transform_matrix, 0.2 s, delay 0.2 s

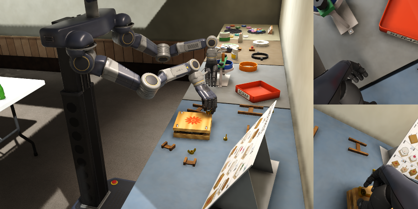R 576 97 932, -2 -1 -100, 86 -51 -1, 17, tips 15 25 124, 15 70 126, 6 44 73, -10 41 65, -22 39 59. L 553 404 962, 11 -67 -73, 9 -73 68, 60, tips 15 -9 125, 21 -84 125, 4 -84 125, -12 -84 122, -27 -87 109. Base. Camera 800 -1313 1658, -30 85 -44, 95 31 -5
right matrix: 0.509 0.860 -0.017 0.576 0.860 -0.509 -0.006 0.097 -0.014 -0.011 -1.000 0.932; gripper: 0.017; thumb: 0.015 0.025 0.124; index: 0.015 0.070 0.126; middle: 0.006 0.044 0.073; ring: -0.010 0.041 0.065; little: -0.022 0.039 0.059
left matrix: 0.990 0.088 0.112 0.553 0.141 -0.727 -0.672 0.404 0.023 0.681 -0.732 0.962; gripper: 0.060; thumb: 0.015 -0.009 0.125; index: 0.021 -0.084 0.125; middle: 0.004 -0.084 0.125; ring: -0.012 -0.084 0.122; little: -0.027 -0.087 0.109
base: 0.000 0.000 0.000

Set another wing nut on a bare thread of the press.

right matrix: 0.508 0.861 -0.017 0.570 0.861 -0.509 -0.007 0.113 -0.014 -0.011 -1.000 0.956; index: 0.015 0.069 0.126; middle: 0.006 0.043 0.073; ring: -0.010 0.040 0.066; little: -0.021 0.039 0.060
left matrix: 0.990 0.088 0.112 0.553 0.141 -0.728 -0.671 0.404 0.023 0.680 -0.732 0.962; middle: 0.004 -0.085 0.125
